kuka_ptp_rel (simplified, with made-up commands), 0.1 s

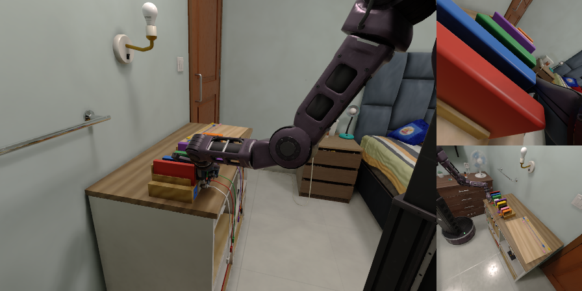R joints 15 12 62 65 -45 -72 83, 230 -559 812, 2 -4 -100, -70 -71 1, 10, tips 10 30 104, 19 51 105, 5 53 105, -8 36 47, -18 35 43. Torso joints 822. Base. Camera 522 79 1214, -44 -83 -34, -89 46 3

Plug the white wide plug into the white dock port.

PTP_REL {A1 0.32, A2 0.02, A3 0.41, A4 -0.28, A5 -0.40, A6 0.31, A7 -0.13}
GRIP(0.0)
